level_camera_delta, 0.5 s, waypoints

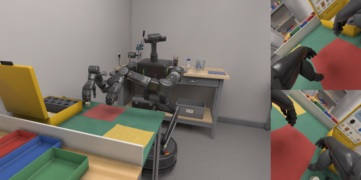R -314 427 1190, 4 100 -2, -22 -1 -98, 76, tips 15 2 124, 21 92 125, 4 92 125, -13 93 122, -28 93 108. L -158 427 1135, -8 100 4, 51 1 86, 74, tips 15 -2 124, 21 -91 125, 4 -91 125, -12 -92 122, -28 -93 108. Base. Camera 1307, 1 29 96, 100 -2 0

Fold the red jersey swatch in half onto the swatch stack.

R515528512499500498513t500491500i500507500m500508500r500508500l500507497 L514529506498500498514t500509500i500493500m500492500r500492500l500493497 B500500500
